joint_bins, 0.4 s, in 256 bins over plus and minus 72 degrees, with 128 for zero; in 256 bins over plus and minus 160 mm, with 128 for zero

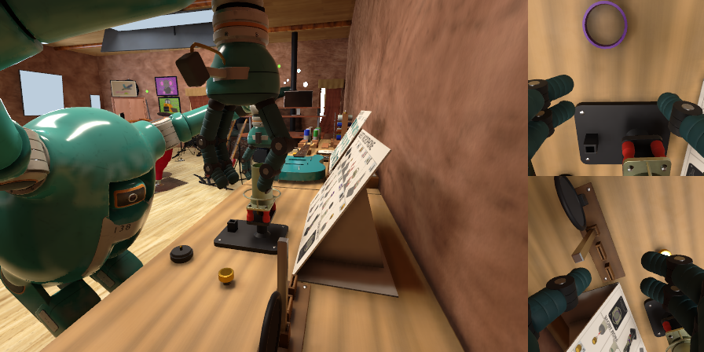R joints 140 72 -82 76 109 -109 -125, 563 -275 247, 0 0 -100, -95 31 0, 39, tips 0 -29 146, 12 28 147, -12 27 147. L joints 132 71 -81 109 -70 92 61, 479 161 132, 0 0 -100, 100 -9 0, 66, tips 0 42 145, 12 -41 146, -12 -41 147. Torso joints 336. Base. Camera 657 -566 328, -22 94 -26, 97 23 -1

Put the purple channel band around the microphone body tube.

128 128 128 128 128 128 128 79 128 128 128 128 128 128 128 128 128 114 141 125 140 117 117 122 134 128 128 128 128 128 128 128 128 128 128 128 128 128
